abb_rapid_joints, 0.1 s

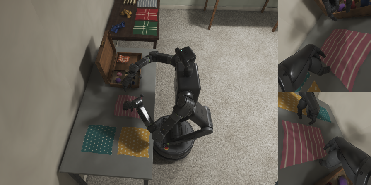R joints 65 39 -63 103 66 -66 8, 500 -93 920, 0 0 -100, 66 75 0, 23, tips 15 20 124, 15 74 126, 6 43 74, -10 40 66, -21 39 59. L joints 38 29 -37 113 36 -85 18, 472 107 881, 0 1 -100, -87 49 1, 23, tips 15 -20 125, 15 -73 126, 7 -43 74, -10 -40 66, -21 -39 59. Torso joints 291. Base. Camera 286 1060 2336, 6 -62 -78, -100 -7 -2
T_ROB_R: MoveAbsJ [64.8,39.3,-62.8,102.8,66.0,-66.1,7.7], vmax, fine, tool0;
T_ROB_R: g_MoveTo 23.4;
T_ROB_R: Set_thumb [15.3,20.2,124.3];
T_ROB_R: Set_index [15.2,74.2,125.7];
T_ROB_R: Set_middle [6.1,43.1,73.9];
T_ROB_R: Set_ring [-9.5,40.0,66.3];
T_ROB_R: Set_little [-21.0,38.7,59.2];
T_ROB_L: MoveAbsJ [37.6,28.6,-36.9,113.3,36.3,-84.8,18.3], vmax, fine, tool0;
T_ROB_L: g_MoveTo 23.5;
T_ROB_L: Set_thumb [15.2,-19.8,125.0];
T_ROB_L: Set_index [15.0,-73.4,125.8];
T_ROB_L: Set_middle [6.6,-43.1,73.7];
T_ROB_L: Set_ring [-9.6,-39.9,66.4];
T_ROB_L: Set_little [-21.2,-39.3,59.4];
Set_torso [291.0];
Set_base [0.0,0.0,0.0];

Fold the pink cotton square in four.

T_ROB_R: MoveAbsJ [63.9,39.0,-63.1,103.9,62.3,-66.4,12.8], vmax, fine, tool0;
T_ROB_R: g_MoveTo 23.0;
T_ROB_R: Set_thumb [15.1,19.8,124.3];
T_ROB_R: Set_index [15.1,73.8,125.6];
T_ROB_R: Set_middle [5.8,43.3,74.1];
T_ROB_R: Set_ring [-9.6,39.9,66.5];
T_ROB_R: Set_little [-20.8,38.7,59.2];
T_ROB_L: MoveAbsJ [37.2,28.3,-36.9,113.2,34.7,-85.0,19.9], vmax, fine, tool0;
T_ROB_L: g_MoveTo 23.2;
T_ROB_L: Set_thumb [15.1,-19.4,124.9];
T_ROB_L: Set_index [15.0,-73.6,125.8];
T_ROB_L: Set_ring [-9.6,-40.0,66.5];
T_ROB_L: Set_little [-21.0,-39.3,59.2];
Set_base [0.0,-0.1,0.0];
